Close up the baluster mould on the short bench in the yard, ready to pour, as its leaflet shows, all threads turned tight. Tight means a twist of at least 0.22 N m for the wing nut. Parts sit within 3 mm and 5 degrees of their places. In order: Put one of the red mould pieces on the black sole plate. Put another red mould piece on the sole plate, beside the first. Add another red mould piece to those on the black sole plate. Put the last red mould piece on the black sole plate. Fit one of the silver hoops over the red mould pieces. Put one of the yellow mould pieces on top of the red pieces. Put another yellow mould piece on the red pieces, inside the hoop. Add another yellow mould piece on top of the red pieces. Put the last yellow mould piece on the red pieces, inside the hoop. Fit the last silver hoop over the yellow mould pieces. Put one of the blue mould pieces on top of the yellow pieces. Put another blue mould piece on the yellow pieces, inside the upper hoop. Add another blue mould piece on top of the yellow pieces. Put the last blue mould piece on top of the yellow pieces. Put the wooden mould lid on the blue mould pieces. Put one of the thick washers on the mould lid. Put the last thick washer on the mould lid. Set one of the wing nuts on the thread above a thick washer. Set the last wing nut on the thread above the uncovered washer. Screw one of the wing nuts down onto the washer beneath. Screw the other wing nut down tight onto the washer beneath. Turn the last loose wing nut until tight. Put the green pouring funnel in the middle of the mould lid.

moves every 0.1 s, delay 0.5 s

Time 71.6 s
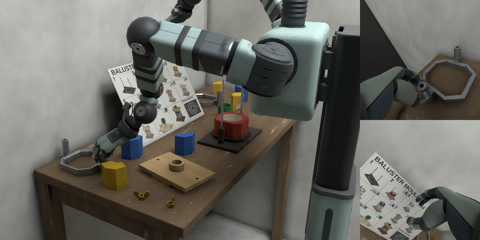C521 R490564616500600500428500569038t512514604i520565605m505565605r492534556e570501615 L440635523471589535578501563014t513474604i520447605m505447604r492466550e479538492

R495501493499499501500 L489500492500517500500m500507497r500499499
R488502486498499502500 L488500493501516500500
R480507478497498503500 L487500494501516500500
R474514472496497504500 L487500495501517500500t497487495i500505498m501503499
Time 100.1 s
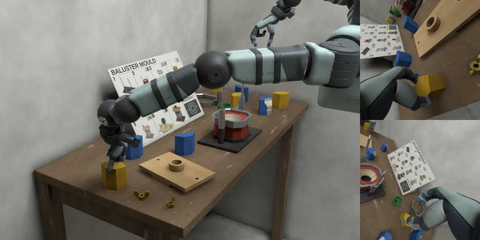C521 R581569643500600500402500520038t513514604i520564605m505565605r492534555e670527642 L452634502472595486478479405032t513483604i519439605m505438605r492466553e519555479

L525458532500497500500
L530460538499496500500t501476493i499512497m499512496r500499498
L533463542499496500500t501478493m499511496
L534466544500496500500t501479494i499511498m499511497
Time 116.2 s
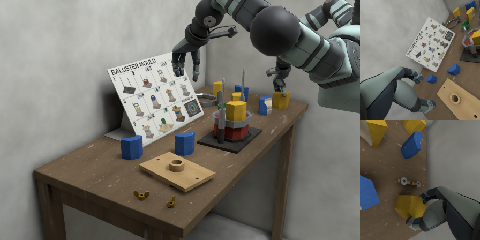C521 R616634681528595483486521597037t513513604i520562605m505562605r492534556e650534648 L504569518500600500562500422053t513493605i520428606m505428605r492466555e543527437

R500477498501499500500r500500498
R499469495500496500500t502527492i499486497m499485495r500500498
R494461488500492500500t502528491i499485496r500500498e515485494
R488458479500487500500r500500498
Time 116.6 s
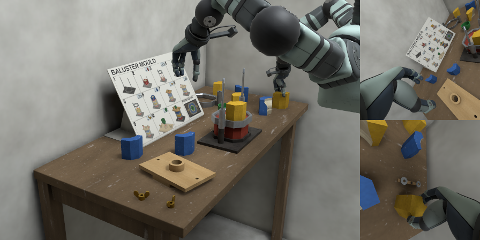C521 R616634681528594483486521597032t513517604i520561605m505561605r492534553e650534648 L504569518500600500562500422053t513493605i520428606m505428605r492466555e543527437

R481457469500483500500t502526493i499487497m499487496r500501498
R476459462500480499500t502524493i499488497
R473461458501478499500t502522494i499489497m500488496r500501499
R472464456500476499500t501520495i499490498m500489497r500501499
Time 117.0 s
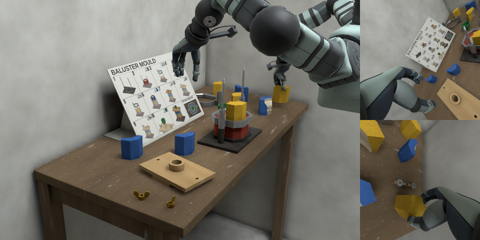C521 R616624681528595484483521596031t513517604i520560605m505561605r492534551e653530646 L504569518500600500562500422053t513493605i520428606m505428605r492466555e543527437

R473465455500475500500t501519496i499491498m500490497
R473466455500474500500t501518496m499490497r500501499e495480487
R472467454500474500500
R472467454499474500500t501518496m499491497
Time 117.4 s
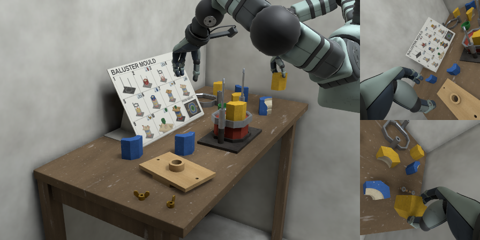C521 R609609671530595490465521591031t513516604i520560605m505561605r492535548e657521643 L504569518500600500562500422053t513493605i520428606m505428605r492466555e543527437

R471467454499473500500t501520495i499490498m499489497
R472467455500473500500t502523494i499489497m499488496
R473467455500474500500t502524493i499488497e490485486
R472467455500475500500m499488496e487491491
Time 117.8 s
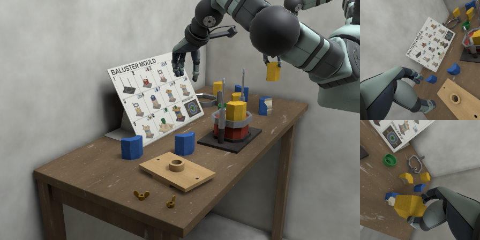C521 R597593653532595503435520573032t513516604i520560605m506561605r492536547e656511637 L504569518500600500562500422053t513493605i520428606m505428605r492466555e543527437

R472468455499476500500e484490489
R472470454499477500500
R471474452500478500500
R471485453500480500500t502523494i499489498
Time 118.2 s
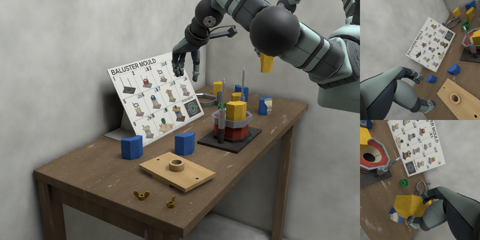C521 R583577632528594517410520538032t513516604i519560605m506561605r492536547e652502629 L504569518500600500562500422053t513493605i520428606m505428605r492466555e543527437

R477512463499484501500t502522494m499489496
R485538477499488501500t501521495i500490498
R494552490500493500500t501520495e474515511
R500553498t501519496i500491498m499490497e476514509
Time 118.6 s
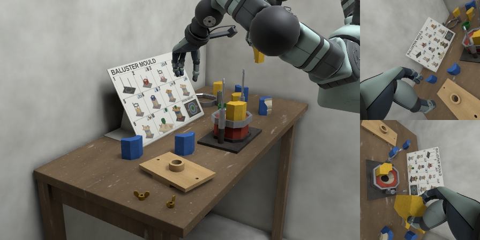C521 R572564616522595524402520508031t513516604i519560605m506561605r492536547e646496623 L504569518500600500562500422053t513493605i520428606m505428605r492466555e543527437

R502546500t501518496m499491497e481512507
R502536499i499492498e484510505
R502525499t501518496e488509505
R502516500t501519496e493506504
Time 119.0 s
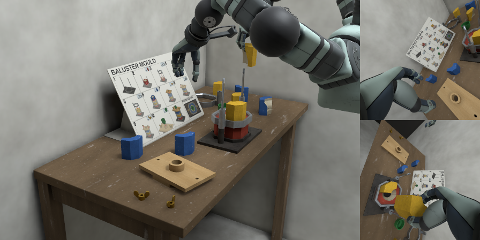C521 R561564598514595530404520481032t513516604i519560605m505561605r492536547e635495619 L504569517500600500562500422053t513493605i520428606m505428605r492466555e543527437

R501509500t501521495i500490498m500490497e496503502
R501504500t501523494m500489496e498501501
R501502500e500500501
Re500500501
